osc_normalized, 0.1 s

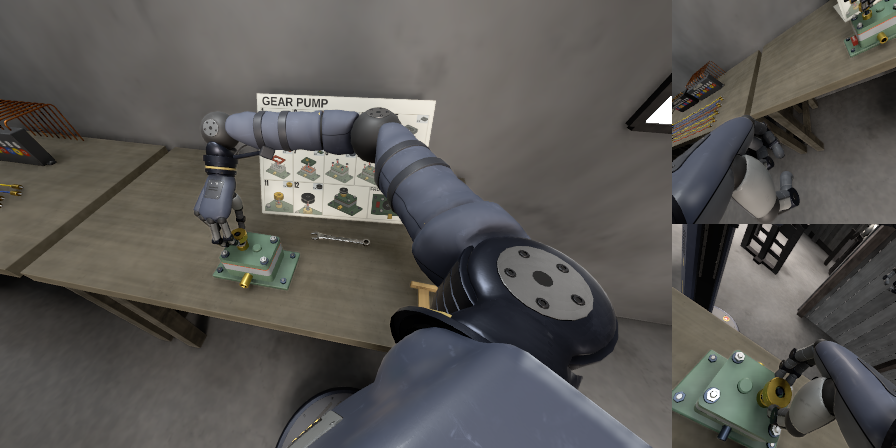R 525 -115 995, -2 -2 -100, -60 80 0, 31, tips 15 23 124, 24 70 125, 6 69 125, -10 43 56, -22 42 51. L 401 399 1099, 0 0 -100, -87 50 0, 9, tips 18 -30 107, 18 -64 108, 6 -43 74, -10 -40 66, -22 -39 60. Base. Head -42 48. Camera 109 -53 1418, 50 -45 -74, -67 -74 0

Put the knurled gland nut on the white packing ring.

[0.000, 0.000, -0.007, 0.000, 0.000, 0.000, 0.66, 0.000, 0.000, 0.000, 0.000, 0.000, 0.000, 0.000, 0.000, 0.000, 0.000, 0.000, 0.000, 0.000, 0.000, 0.000, 0.000, 0.000, 0.000, 0.000, 0.000, 0.000, 0.81, 0.000, 0.000, 0.000, 0.000, 0.000, 0.000, 0.000, 0.000, 0.000, 0.000, 0.000, 0.000, 0.000, 0.000, 0.000, 0.000, 0.000, 0.000, 0.000, 0.000]
